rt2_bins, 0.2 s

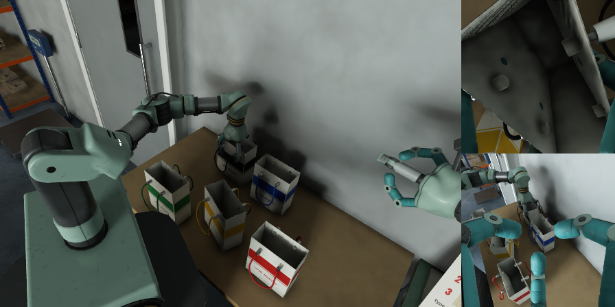R 584 -133 1411, 11 95 -29, 80 -26 -54, 40, tips 0 -28 132, 24 14 133, -24 14 132. L 554 407 997, 0 0 -100, 95 30 0, 82, tips 0 57 147, 38 -25 146, -38 -24 146. Base. Camera 91 -340 1801, 38 63 -68, 88 -47 6

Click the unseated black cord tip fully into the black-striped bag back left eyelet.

0 128 128 128 128 128 128 184 128 128 128 128 128 128 128 128 128 129 127 144 128 128 128 140 128 128 128 130 129 128 127 129 128 128 128 128
